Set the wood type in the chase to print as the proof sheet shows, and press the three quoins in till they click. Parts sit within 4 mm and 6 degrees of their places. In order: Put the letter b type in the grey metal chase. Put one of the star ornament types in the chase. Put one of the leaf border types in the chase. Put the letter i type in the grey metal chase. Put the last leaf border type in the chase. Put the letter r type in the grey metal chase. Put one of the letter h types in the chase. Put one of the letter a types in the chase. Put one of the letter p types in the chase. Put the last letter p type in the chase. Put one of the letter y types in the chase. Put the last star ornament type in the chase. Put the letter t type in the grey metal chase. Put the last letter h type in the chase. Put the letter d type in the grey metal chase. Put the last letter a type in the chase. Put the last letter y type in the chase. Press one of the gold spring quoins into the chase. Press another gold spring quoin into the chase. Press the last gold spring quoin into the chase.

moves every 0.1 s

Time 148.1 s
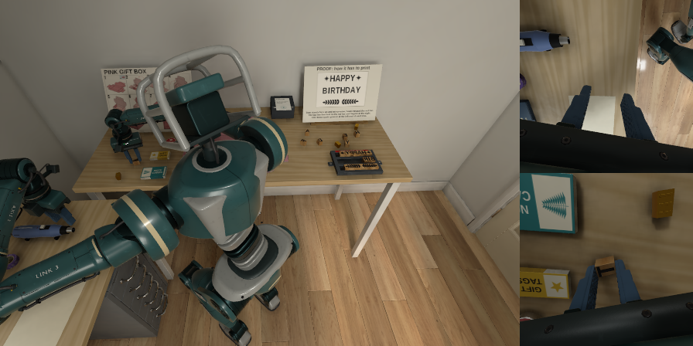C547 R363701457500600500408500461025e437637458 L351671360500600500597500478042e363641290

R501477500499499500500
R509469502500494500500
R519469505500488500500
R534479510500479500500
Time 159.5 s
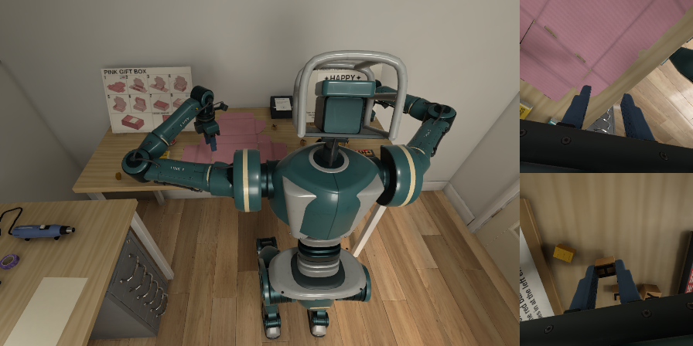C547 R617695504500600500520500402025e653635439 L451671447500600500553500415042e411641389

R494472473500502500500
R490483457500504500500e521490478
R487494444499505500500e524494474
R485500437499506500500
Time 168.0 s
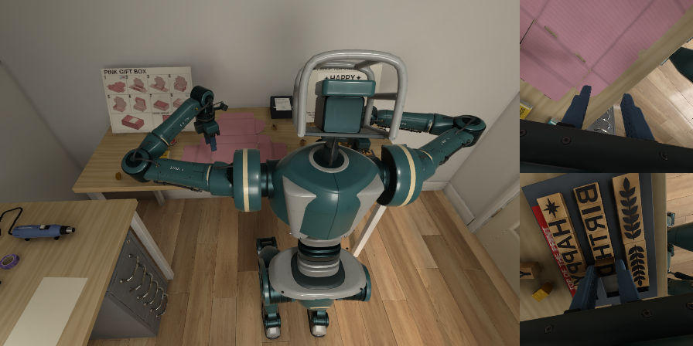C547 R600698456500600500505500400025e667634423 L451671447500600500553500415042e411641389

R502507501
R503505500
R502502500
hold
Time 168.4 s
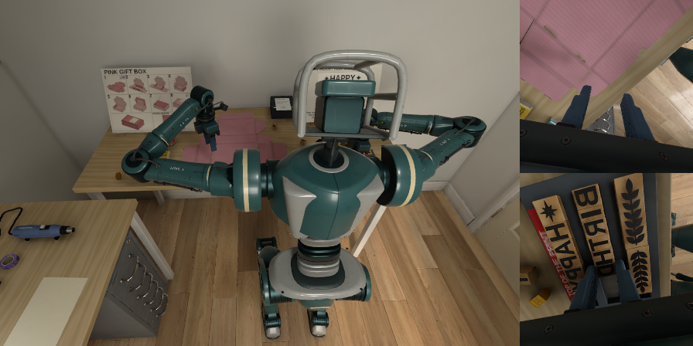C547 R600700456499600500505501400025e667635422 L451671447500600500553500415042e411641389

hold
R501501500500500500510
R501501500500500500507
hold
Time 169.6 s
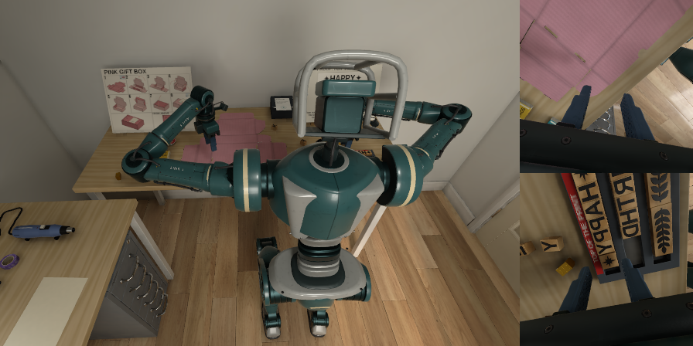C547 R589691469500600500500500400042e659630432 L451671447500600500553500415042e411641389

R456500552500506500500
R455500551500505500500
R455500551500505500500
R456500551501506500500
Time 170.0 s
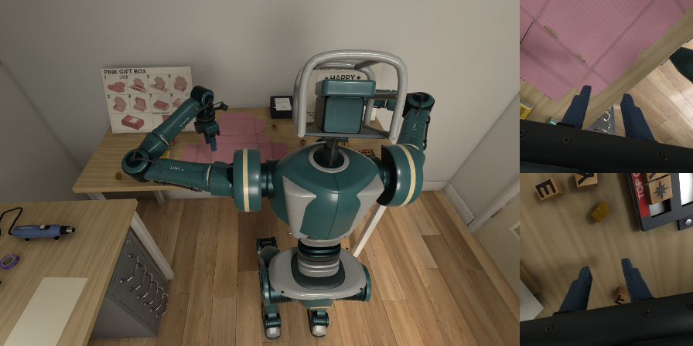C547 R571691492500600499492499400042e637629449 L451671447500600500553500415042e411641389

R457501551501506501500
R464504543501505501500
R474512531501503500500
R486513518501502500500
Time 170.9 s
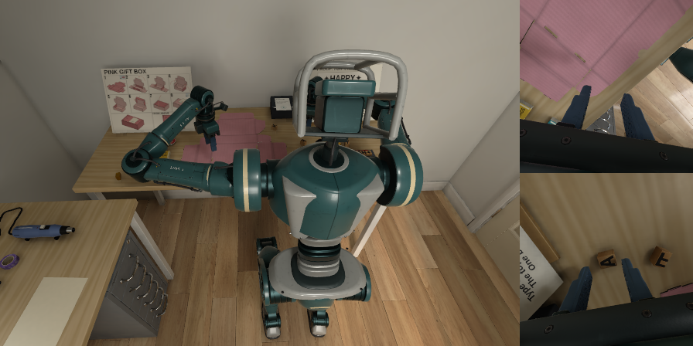C547 R558695509500600500485500401042e612634458 L451671447500600500553500415042e411641389

R500507500500498500497
R500513499500497500493
R500516499
R500513500501499500500
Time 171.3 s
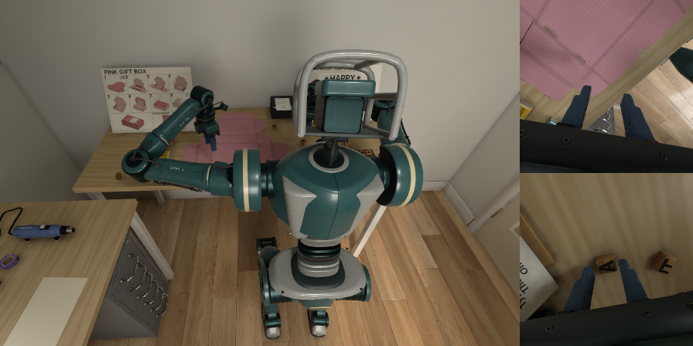C547 R558699508500600500488500401035e613636458 L451671447500600500553500415042e411641389

R500508500
hold
hold
R500501500500500500484
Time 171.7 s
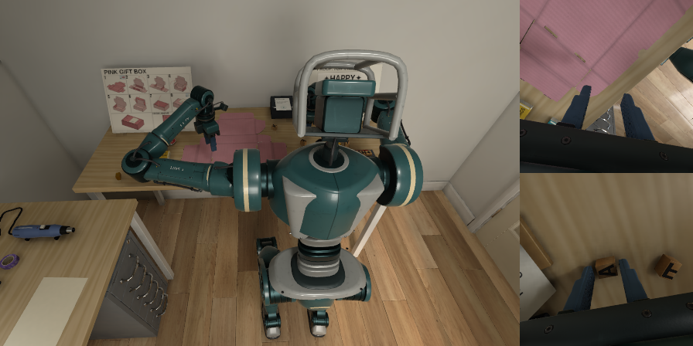C547 R558701508500600501488501401035e613637458 L451671447500600500553500415042e411641389

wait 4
R500500500500500500493
R500500500500500500504
R500498500
R500487500
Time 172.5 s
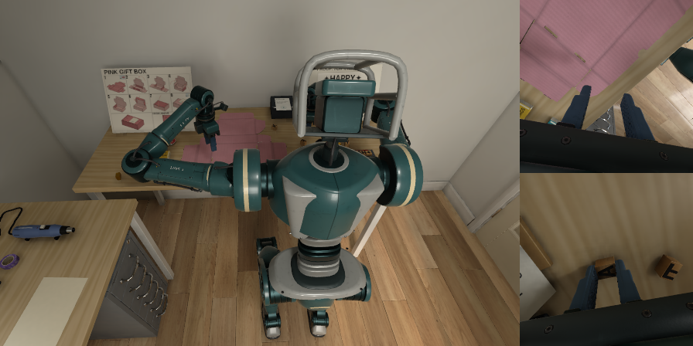C547 R558702508500600501488501401025e613637458 L451671447500600500553500415042e411641389

R501474498
R507468490500499500500e512479496
R516470479500498500500
R527481465500497500500
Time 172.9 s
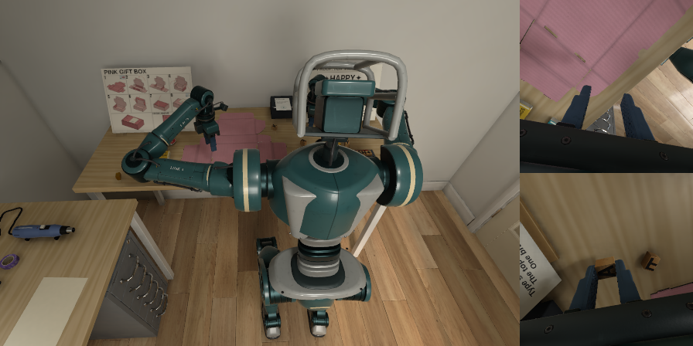C547 R561690504500600501489501401025e619629456 L451671447500600500553500415042e411641389

R535493454499496500500
R540500448499495500500
R540501446499495499500
R540501446499495499500
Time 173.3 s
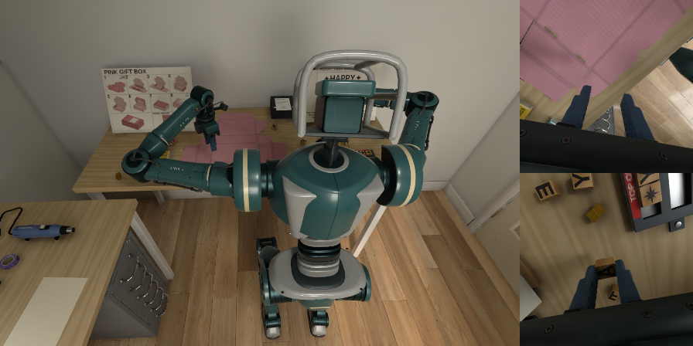C547 R575688483500600502496502400025e641627446 L451671447500600500553500415042e411641389

R540501447499495499500
R539501449499495500500e544503464
R536503452499495500500e538502463
R527510464e528507471
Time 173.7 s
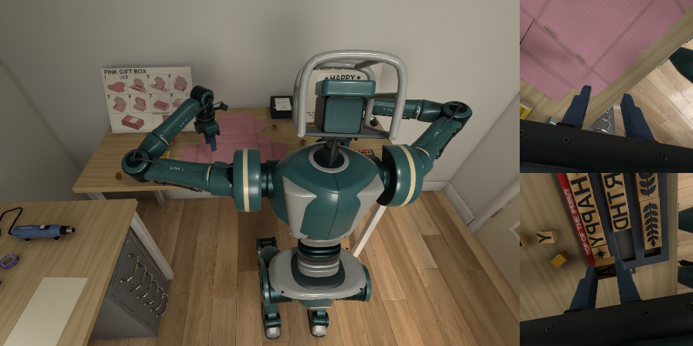C547 R591688461499600501503501400025e660628431 L451671447500600500553500415042e411641389

R516517479499498499500
R507513491
R502505497
hold
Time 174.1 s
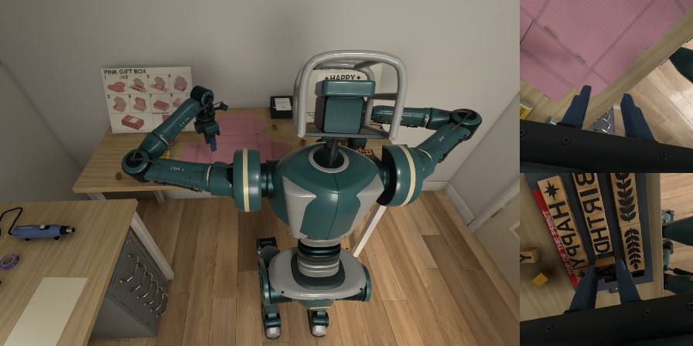C547 R595693456500600501505501400025e664631426 L451671447500600500553500415042e411641389

hold
R501504500
R501507500
R501510501
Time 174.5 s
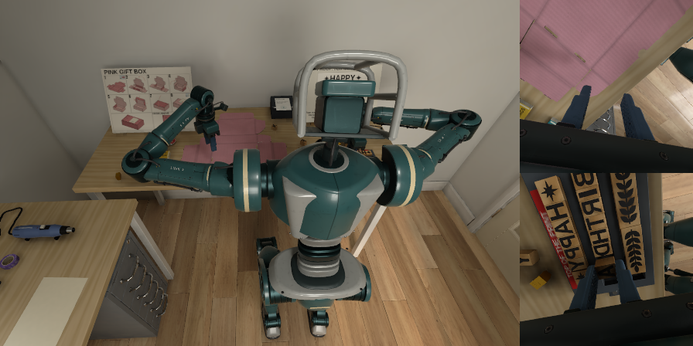C547 R595695456500600501505501400025e664632426 L451671447500600500553500415042e411641389

R500511501
R500511500
R501510500
R502508500
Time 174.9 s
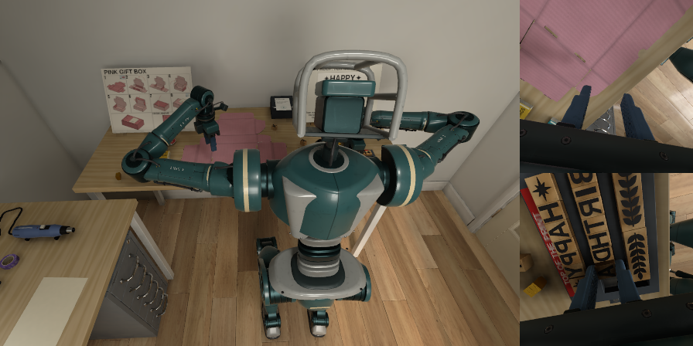C547 R595699456500600500505500400025e664633427 L451671447500600500553500415042e411641389

R503505500
hold
hold
hold
R500501500499500500510
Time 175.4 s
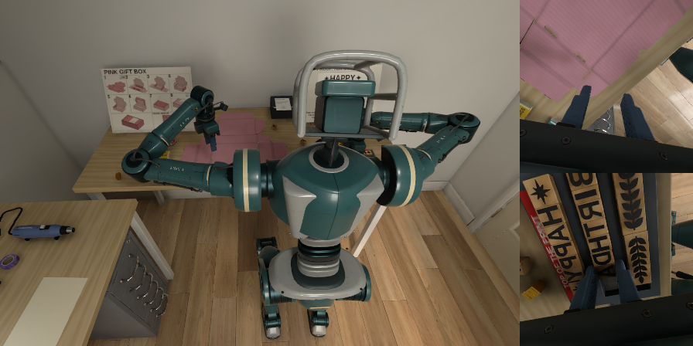C547 R596700456500600501505501400025e664634426 L451671447500600500553500415042e411641389

R500501500499500500507
R500500500500500500500
hold
R500496501
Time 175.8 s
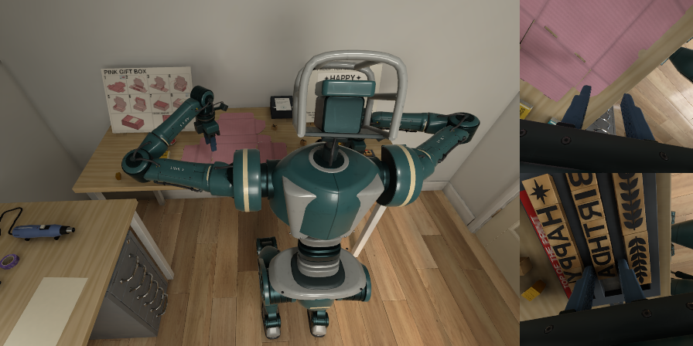C547 R596700456500600500505500400032e664634426 L451671447500600500553500415042e411641389

R500491500
R501485505501501500500
R502482515500503500500
R504485529500505500510
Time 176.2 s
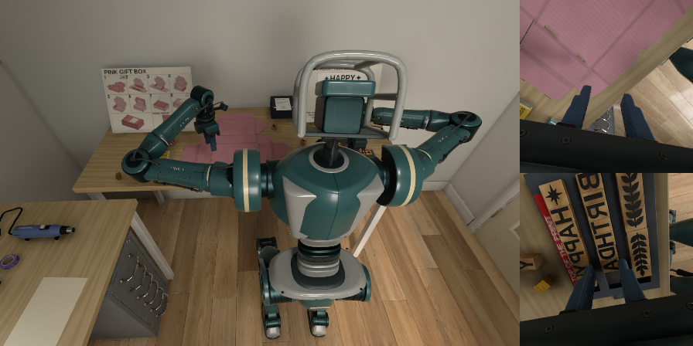C547 R596695458500600501503501400032e664632426 L451671447500600500553500415042e411641389

R506493543500507500500e490494511
R507498550500509500500
R508500552500510500500
R507503544500508500500
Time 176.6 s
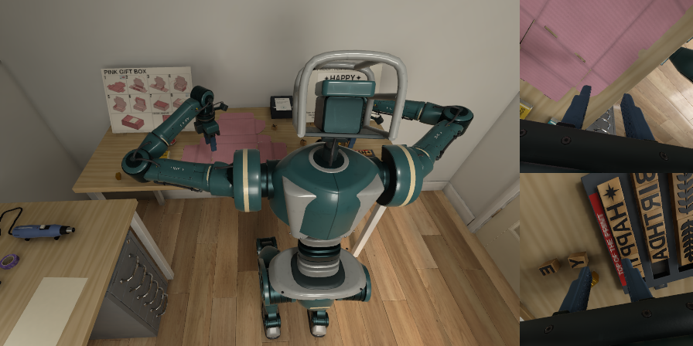C547 R600693478500600500491500400042e659631432 L451671447500600500553500415042e411641389

R505507532500506500500
R502508519
hold
hold
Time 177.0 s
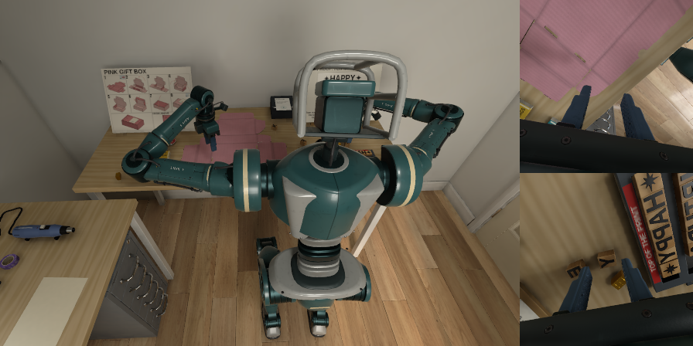C547 R601695487500600500486500401042e656632436 L451671447500600500553500415042e411641389

R500500500
hold
R500503500500501500497
R500510499500502500500
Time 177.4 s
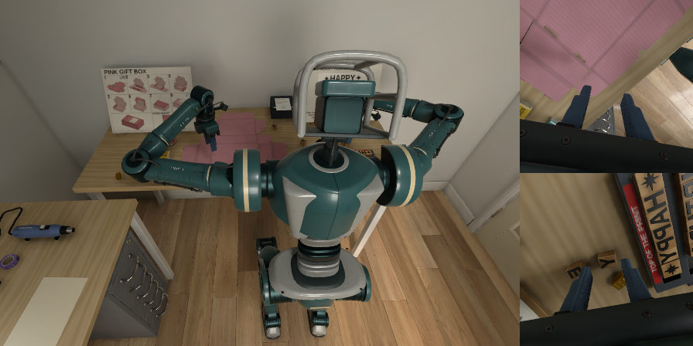C547 R601696487500600500485500401039e656632436 L451671447500600500553500415042e411641389

R500515499500502500494
R500515499
R500510500
R500505500
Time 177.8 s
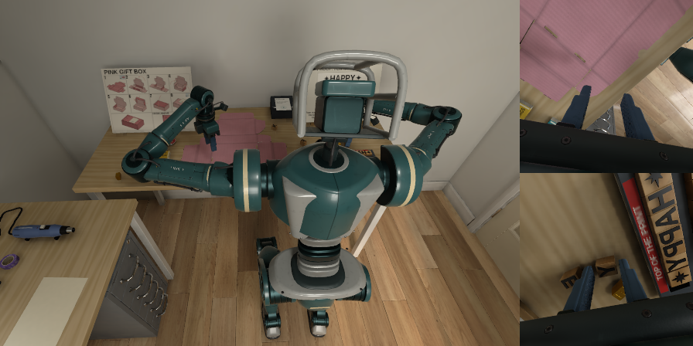C547 R601701487500600500483500401034e656635436 L451671447500600500553500415042e411641389

hold
hold
R500501500500500500484
hold
hold
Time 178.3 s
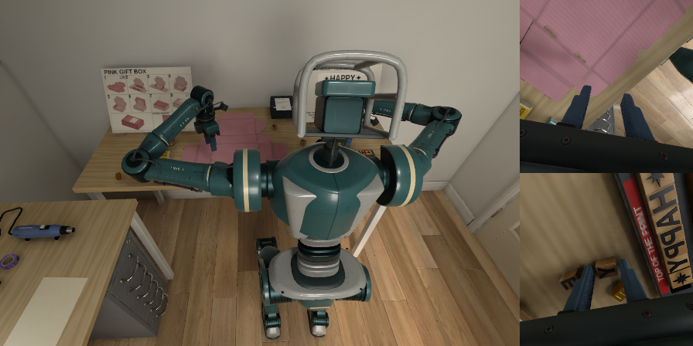C547 R601702487500600500483500401034e656635436 L451671447500600500553500415042e411641389

hold
hold
hold
hold
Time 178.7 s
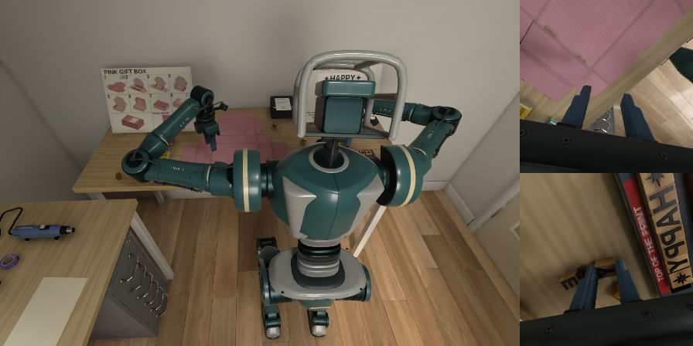C547 R601702487500600500483500401025e656635436 L451671447500600500553500415042e411641389

R500498500
R500488500
R499477499e501488497
R497472490500498500500
